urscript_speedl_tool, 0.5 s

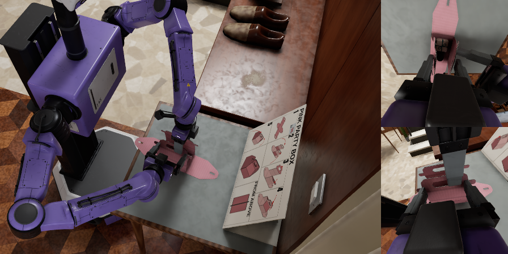R -9 1187 623, 37 45 81, 91 -1 -41, 93. L 31 1166 650, -3 100 -7, -42 -7 -90, 54. Base. Camera 2052, 4 85 52, 100 -5 0

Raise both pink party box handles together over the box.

speedl(in_tool([0.000, 0.000, 0.000, 0.00, 0.00, 0.00]), a=5) # right
rq_move(2) # right
speedl(in_tool([0.000, 0.000, 0.000, 0.01, 0.00, 0.00]), a=5) # left
rq_move(108) # left
set_base([0.000, 0.000, 0.000])
